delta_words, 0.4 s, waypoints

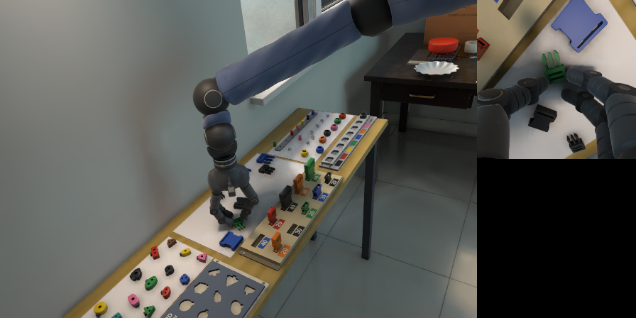R -112 663 766, -1 100 1, -100 -1 -9, 20, tips 0 -22 177, 15 22 178, -15 18 177. Base. Camera 691, -8 53 85, 99 16 0

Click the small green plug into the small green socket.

R right 13 down 5 away 8 cw 36 close 15t500504499i500496499m500500500
